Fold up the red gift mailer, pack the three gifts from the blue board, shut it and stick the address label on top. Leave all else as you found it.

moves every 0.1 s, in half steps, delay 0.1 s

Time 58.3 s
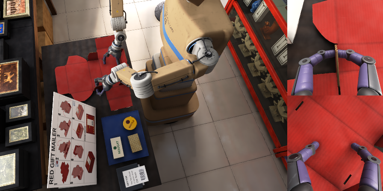C567 R464792425469588464422499563076t500453646i500546647e478696494 L446789383436577496478486597000t500509630i500494631e514699348

L525474509497500505500
Rt500501500 L527474510499500506500
Ri500500501 L528478511499500506500
L530482512499500506500i500513490
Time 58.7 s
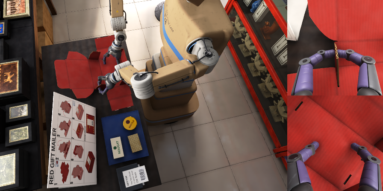C567 R464792425470588464422499563076t500453646i500546647e478696494 L451786384433574495478487597000t500509630i500494632e515697347

L534486514499500506500
Ri500501501 L534488514500500504500
Rt500502500 L534492514500500504500
L532498513499500506500
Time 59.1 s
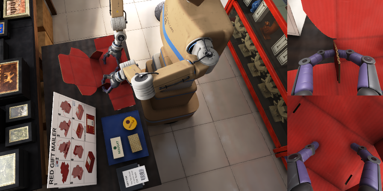C567 R465792425470588464422499563075t500453646i500545646e478696494 L456784385430571494479487597000t500509630i500493632e515697346

Ri500502501 L531502514
L529506513500500504500
Ri500502501 L525508513
Rt500501501 L519508510
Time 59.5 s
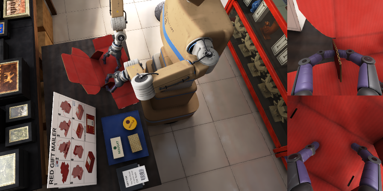C567 R465792425470588464422499563076t500454645i500546646e478696494 L461784387427568493479487597000t500509630i500493631e515699346

Ri500500501 L509504509
L497500505500502496500
Ri500499501 L486494501
L476492498501502494500
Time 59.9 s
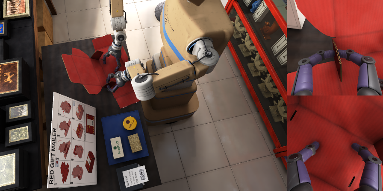C567 R465792425470588463422500563076t500454646i500547646e478696495 L462784387427568493478487597000t500509630i500493631e515700347

L468490496501502494500
Ri500498501 L464492494503502495500
R505512503501500498500t500498500i500497501 L464494494502500496500
Ri500496501 L470492493502500496500
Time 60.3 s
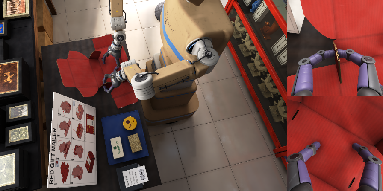C567 R464792425470588463423500563075t500457646i500549646e478696495 L456785386431572494479487597000t500509630i500493631e515698346

Rt500496500i500494501 L476494494502500496500
Rt500498501i500496501 L487494495
R509514505t500503500i500491500
Rt500507500i500486500
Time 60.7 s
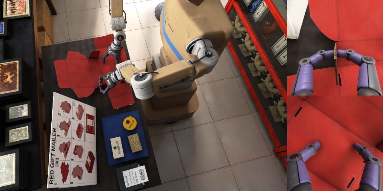C567 R463792425469588463423500564078t500456646i500551647e478697495 L451785385433574495478486597000t500509630i500494631e515697347

Rt500508500i500483500
Rt500506500i500485500 L498496499t500496497i500508495
Rt500503500i500488500 Lt500499499i500502499
Rt500501500i500493500 L501496498498500499500t500502500i500498500
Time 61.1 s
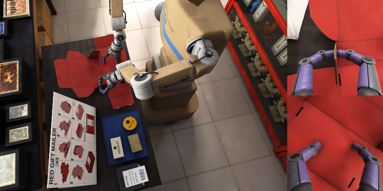C567 R464792425469588463423500564071t500459646i500547646e478697495 L451785385432574495478486597000t500509630i500494631e515697347

Rt500499500i500495500 Lt500504500i500496500
Rt500498500i500497500 Lt500506500i500492500
Rt500497500 Lt500508500i500489500
Lt500504500i500492500
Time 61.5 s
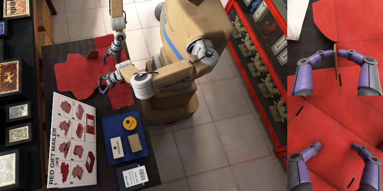C567 R464792425469588463423500564071t500459646i500546646e478697495 L451785384433574495478487597006t500513630i500491631e515697347

Rt500497501i500498501 L502498501
Rt500496501
Ri500499501
hold
hold
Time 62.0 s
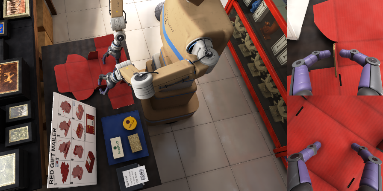C567 R464792425469588463423500564071t500458646i500546646e478697495 L451785384433574495478487597018t500517630i500483631e515697347

L508488502
L528464504
L544440503505498498500
L547434501516494495500e517454464
L542444498531486489500
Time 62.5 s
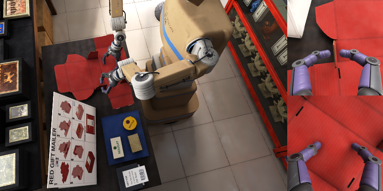C567 R464792425469588463423500564071t500458646i500546646e478697495 L456779385433574496478486596018t500517630i500483631e516693344

L532460495547478485500
L522476494557472479500
L514484491561470476500
L511486492560470473500
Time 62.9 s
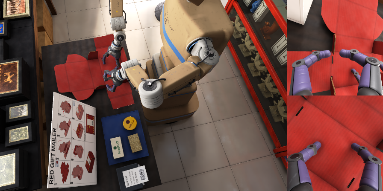C567 R464792425469588463423500564071t500458646i500546646e478697495 L463771384440580510462461584018t500517630i500483631e523688332

L511486492559470471500
L513488493558470468500
L511488492558470465500
L512490491555470462500
